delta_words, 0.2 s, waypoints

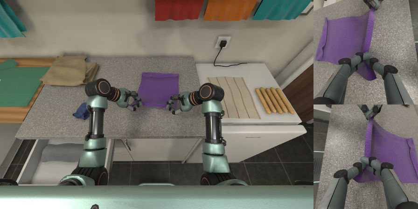R 65 593 383, -59 77 25, -1 -31 95, 0, tips 0 -5 145, 12 -4 144, -12 7 146. L -93 591 402, 54 80 27, -1 32 -95, 0, tips 0 5 145, 12 5 143, -12 -8 146. Base. Head 0 56. Camera 829, 0 83 56, 100 0 0

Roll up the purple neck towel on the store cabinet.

R right 1 up 15 near 3 tipaway 2 tipleft 1 open 1t500528481i500484490m500475487 L up 15 near 5 tipaway 2 tipright 1t500485492i500503498m500513495 B500500500
